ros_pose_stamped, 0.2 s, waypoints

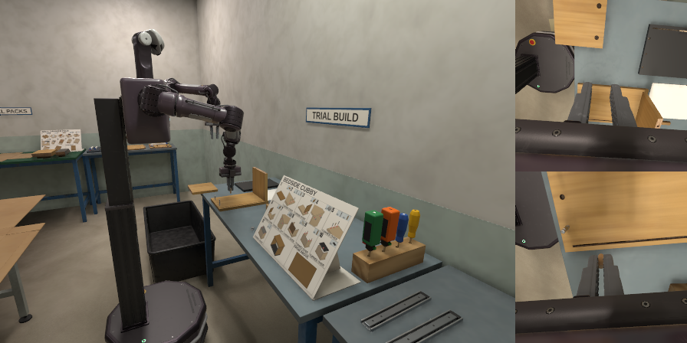R 432 -34 117, 0 0 -100, 100 -1 0, 6. L 444 293 363, -1 0 -100, 100 0 -1, 22. Base. Camera -2 -1345 556, 40 88 -24, 91 -41 0
right_pose: {position: {x: 0.4316, y: -0.0345, z: 0.1173}, orientation: {x: 0.709, y: 0.705, z: -0.002, w: 0.000}}
right_gripper: {position: 0.0059}
left_pose: {position: {x: 0.4444, y: 0.2930, z: 0.3634}, orientation: {x: -0.707, y: -0.707, z: 0.001, w: 0.003}}
left_gripper: {position: 0.0223}
base: {forward: 0.0000, left: 0.0000, turn_left: 0.000}

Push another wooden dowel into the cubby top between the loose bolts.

right_pose: {position: {x: 0.4001, y: 0.0065, z: 0.1037}, orientation: {x: 0.709, y: 0.706, z: -0.002, w: -0.001}}
right_gripper: {position: 0.0003}
left_pose: {position: {x: 0.4443, y: 0.2931, z: 0.3632}, orientation: {x: -0.707, y: -0.707, z: 0.001, w: 0.004}}
base: {forward: 0.0000, left: 0.0001, turn_left: 0.000}
